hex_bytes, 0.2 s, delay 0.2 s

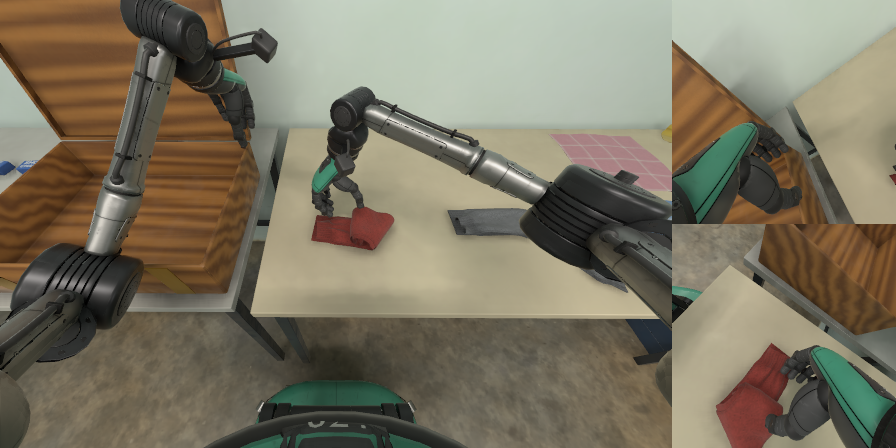R 18 422 371, 43 90 -5, -90 44 9, 60, tips 15 10 124, 21 84 125, 4 84 125, -12 85 122, -27 88 110. L -181 280 449, 0 100 0, 6 0 -100, 51, tips 15 -14 124, 21 -79 125, 4 -80 125, -12 -80 121, -27 -82 109. Base. Head 0 45. Camera 1285, 0 79 61, 100 0 0

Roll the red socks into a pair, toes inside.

7F776E7BB6B181784550280080080080080080080080080080080080080080080080080080080080080078F800800800800800800800800800800800800800800800800800800800800
